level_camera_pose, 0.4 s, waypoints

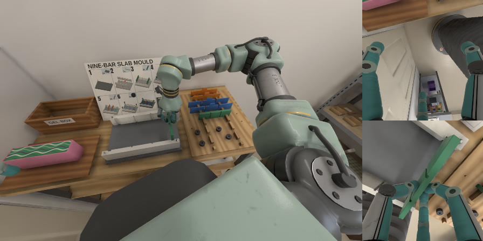R -49 434 365, -7 100 -2, 98 8 20, 7, tips 0 -16 146, 6 7 143, -6 7 143. L -403 241 35, 0 100 0, 88 0 47, 142, tips 0 82 147, 71 -41 147, -71 -41 147. Base. Head -28 50. Camera 540, 0 77 64, 100 0 0
R488609341493600498598508520007t500500500i500500500m500500500 L399560259500600500588500547142t500500500i500500500m500500500 B500500500 E500500

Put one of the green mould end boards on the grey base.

R488618341491600498598509520000t500514493i490491493m510491493
